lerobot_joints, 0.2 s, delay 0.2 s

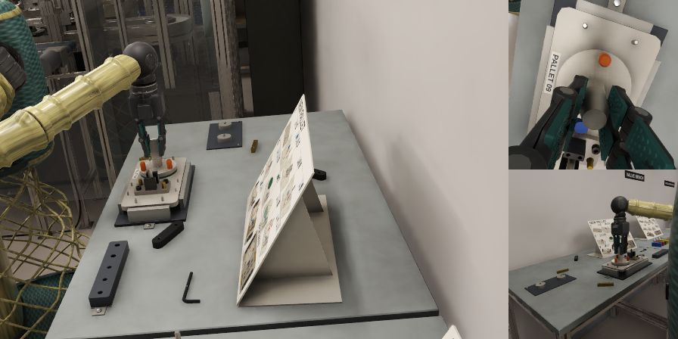R joints 116 105 74 134 -88 -102 -38, 409 -532 115, 0 0 -100, 93 -37 0, 24. Torso joints 613. Base. Camera 150 -1936 672, 32 85 -42, 92 -39 -8
{"j1.pos": 116.2, "j2.pos": 104.9, "j3.pos": 74.5, "j4.pos": 133.7, "j5.pos": -88.0, "j6.pos": -101.8, "j7.pos": -38.4, "grip.pos": 22, "t1.pos": 613.4, "forward.pos": 0.0, "left.pos": 0.0, "turn_left.pos": 0.0}

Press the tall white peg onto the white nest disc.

{"j1.pos": 115.9, "j2.pos": 104.6, "j3.pos": 74.4, "j4.pos": 133.6, "j5.pos": -88.3, "j6.pos": -100.9, "j7.pos": 10.1, "grip.pos": 0, "t1.pos": 613.2, "forward.pos": 0.0, "left.pos": 0.0, "turn_left.pos": 0.0}
